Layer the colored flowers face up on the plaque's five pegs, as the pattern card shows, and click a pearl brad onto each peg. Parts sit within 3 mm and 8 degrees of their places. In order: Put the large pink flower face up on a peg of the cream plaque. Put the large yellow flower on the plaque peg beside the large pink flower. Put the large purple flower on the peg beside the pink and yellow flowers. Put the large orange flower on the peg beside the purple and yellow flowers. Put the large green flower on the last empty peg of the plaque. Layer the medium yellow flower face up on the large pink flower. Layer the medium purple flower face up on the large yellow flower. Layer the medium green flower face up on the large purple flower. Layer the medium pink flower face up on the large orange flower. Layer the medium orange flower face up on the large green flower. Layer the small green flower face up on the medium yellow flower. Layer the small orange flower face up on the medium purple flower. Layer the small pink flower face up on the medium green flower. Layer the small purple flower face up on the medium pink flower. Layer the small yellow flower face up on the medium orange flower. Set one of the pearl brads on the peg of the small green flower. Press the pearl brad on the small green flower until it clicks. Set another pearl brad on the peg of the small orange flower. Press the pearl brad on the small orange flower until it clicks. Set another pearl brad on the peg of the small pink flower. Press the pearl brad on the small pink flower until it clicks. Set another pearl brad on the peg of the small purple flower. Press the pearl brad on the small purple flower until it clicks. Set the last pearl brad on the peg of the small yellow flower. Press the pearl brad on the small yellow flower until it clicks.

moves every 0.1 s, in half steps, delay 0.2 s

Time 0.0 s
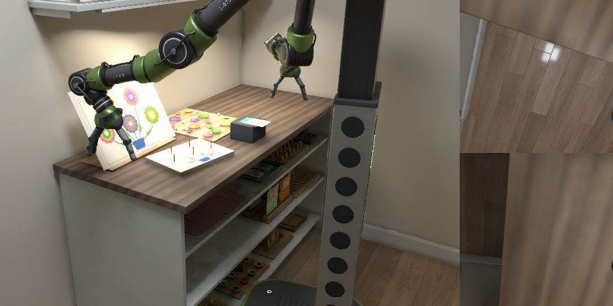C522 R565646776500600500405500530126t500425646i512574647m488574647e562583696 L410646603500600500595500470126t500575645i512426647m488426647e470559584

R501498498 L502498497
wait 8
R500498497t500501500i500499500m500499500
R493492500500492503500t500509500i500491500m500491500 L502500494503500502500
R481484506501482506500t500512500i500488500m500488500 L500502486505500503500
R460474518501468508500t500511499i500489499m500489499 L497504476508498506500
R438466529500454510500t500510499i500490499m500490499 L496504468510498507500
R416458539500442510500t500511500i500489500m500489500 L495506459510498510500
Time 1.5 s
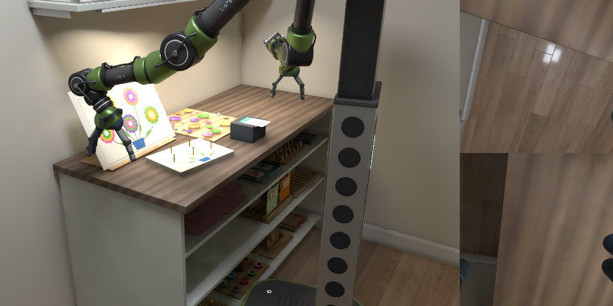C522 R562645777498600500402498522108t500437646i512562647m488562647e562583696 L410647601499600502595502470126t500575645i512426647m488426647e472561582

R401452543500434510500t500512500i500488500m500488500 L495504455511498513500
R395446541500430510500t500512500i500488499m500488499 L498502452511496513500
R393444537501428508500t500512495i500488494m500488494 L499500450511496513500
R394440532501426506500t500512490i500487489m500487489 L499498450511496513500
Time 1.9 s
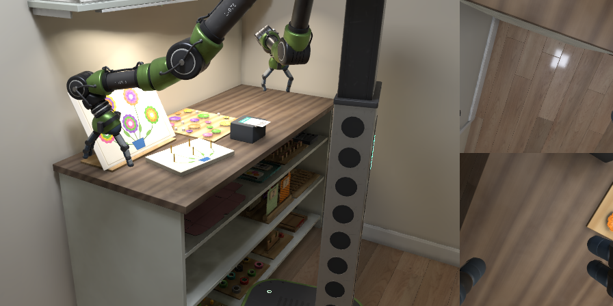C522 R546638784493600498401492487080t500451645i512548646m488548646e558581700 L408647595493599508596509472126t500575645i512426647m488426647e477567577

R394440528502426504500t500512486i500489488m500489488 L501496450511498513500
R394438525504426501500t500512498i500493499m500493499 L504494449510498514500
R393438520506428499500t500501497i500499497m500499497 L506494450510498514500
R392434517507428497500t500505498i500497498m500497498 L508492451510496514500
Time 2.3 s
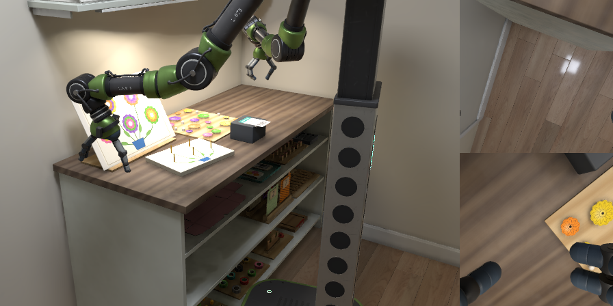C522 R528628789492600495416491447050t500466634i512533636m488533636e552579703 L408647587485598514595518474126t500575645i512426647m488426647e483572571

R396434515508428496500t500519489i500486493m500486493 L509490453508498513500
R403438512509434494500t500501498i500501500m500501500 L510490455508498513500
R415444509509442494500t500509493i500492494m500492494 L511490461506498512500
R432454506508456496500t500490500i500505498m500505498 L511492471
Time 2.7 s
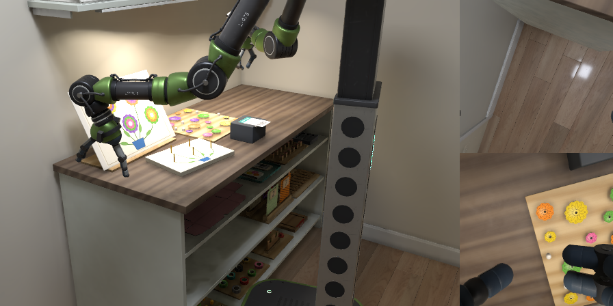C522 R511618792497600496444495417031t500478629i512526632m488526632e546577706 L409646580478596518594526477126t500575645i512426647m488426647e491576567

R452466502507468497500t500491500i500505498m500505498 L508492479503498507500
R473480500504480498500i500507501m500507501
hold
L502498497
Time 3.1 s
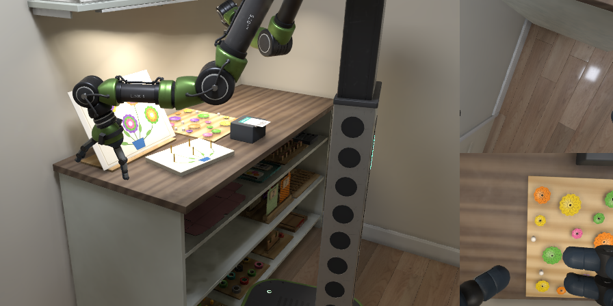C522 R501611793500600500464500407045t500468629i512530630m488530630e542576707 L410645576473594520593531478126t500575645i512426647m488426647e495579565

hold
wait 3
R505496496 L502498497
hold
hold
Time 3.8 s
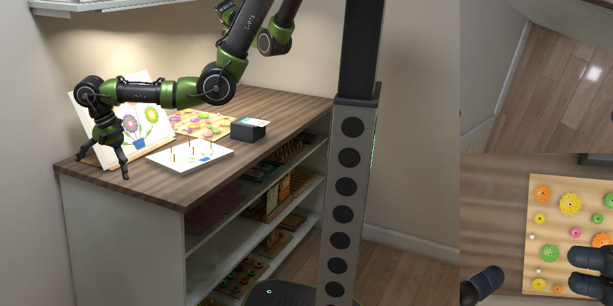C522 R501611793500600500465500406048t500467630i512532631m488532631e542576707 L410644575473594520593531479126t500575645i512426647m488426647e495579565

hold
hold
R501500498 L503502500
R501508498e499510502 L503510500e497510500
R501520498e499522502 L503522500e497522500
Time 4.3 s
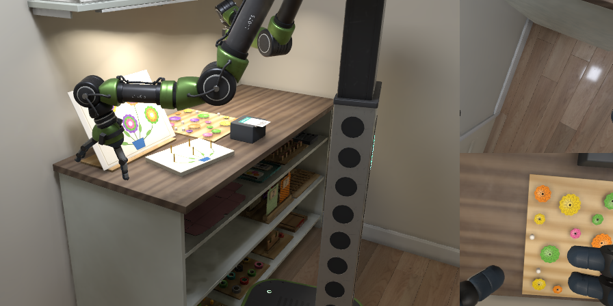C522 R501611793500600500465500406048t500467630i512532631m488532631e542576706 L410644575473594520593531479126t500575645i512426647m488426647e495579565

R501536498e499538502 L502536497e497538500
R501548498e499548502 L501550498e496546499
R501562498e500554500 L501562498e496552499
R501562498e500556500 L501564498e496552499
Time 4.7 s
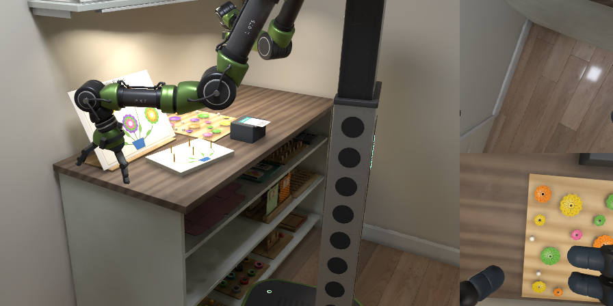C522 R501616793500600500465500406048t500467630i512532631m488532631e542581706 L410650575473594520593531479126t500575645i512426647m488426647e495584565

R501562498e500554500 L501562498e496552499
R503552500e499552502 L501554498e496552499
R504552498e499552502 L501552498e497552500
R504552498e499554502 L501550498e497552500
